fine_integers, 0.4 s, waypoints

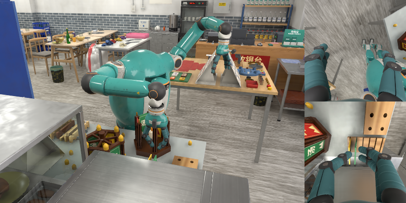R 526 -348 207, -1 1 -100, 79 61 0, 15, tips 0 -17 145, 12 16 147, -12 15 146. L 340 328 370, 0 0 -100, 0 -100 0, 126, tips 0 75 145, 12 -74 147, -12 -74 147. Base. Camera 1156 -902 756, -70 59 -39, 64 76 0
52594,-34828,20748,-13822,-28092,-132,1503,0,-1670,14507,1152,1563,14667,-1152,1524,14618,34011,32779,36981,-31397,-2,22,12610,0,7514,14544,1151,-7406,14654,-1152,-7406,14654,0,0,0

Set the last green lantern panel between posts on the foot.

54696,-37746,18710,-14841,-27688,82,1502,0,-1680,14506,1152,1574,14663,-1152,1510,14623,34031,32809,36997,-31398,-3,33,12610,0,7514,14545,1152,-7406,14654,-1151,-7406,14654,3,0,0
